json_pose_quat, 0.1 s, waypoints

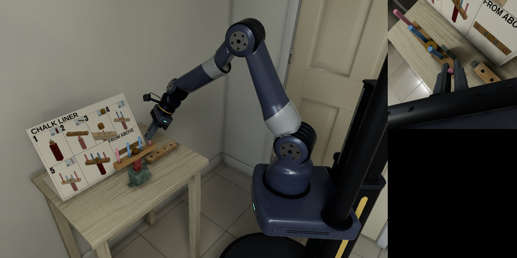R 580 -159 184, 53 22 -82, 38 -93 -1, 9. Base. Camera 333 759 813, 6 -84 -54, -100 -7 0
{"arm": {"position": [0.580, -0.159, 0.184], "rotation": [0.062, -0.935, -0.183, -0.298], "gripper": 0.009}, "base": [0.000, 0.000, 0.000]}

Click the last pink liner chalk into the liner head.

{"arm": {"position": [0.580, -0.159, 0.178], "rotation": [0.062, -0.935, -0.182, -0.299], "gripper": 0.000}}
